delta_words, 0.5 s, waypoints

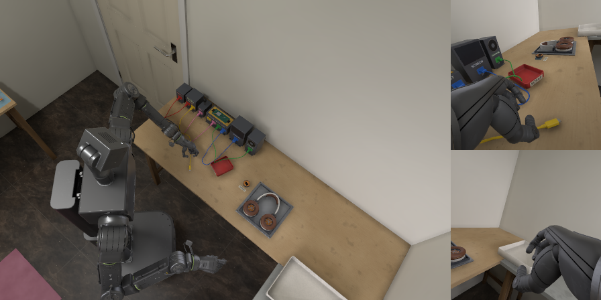R 79 1496 250, 59 75 30, 80 -50 -35, 14, tips 14 20 91, 14 58 92, 5 37 62, -8 34 55, -18 33 50. L -85 1641 821, 10 85 -51, -99 5 -11, 14, tips 14 -21 90, 14 -58 91, 5 -36 62, -8 -34 56, -18 -33 50. Base. Camera 1700, 6 88 47, 100 -7 0

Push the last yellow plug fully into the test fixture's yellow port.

R right 0 open 1t500499501i500500500m500500500r500500499l500500499 L left 7 down 21 away 5 cw 2 tipleft 3 open 1t500501500i500499500m500500500r500500500l500500500 B500500500
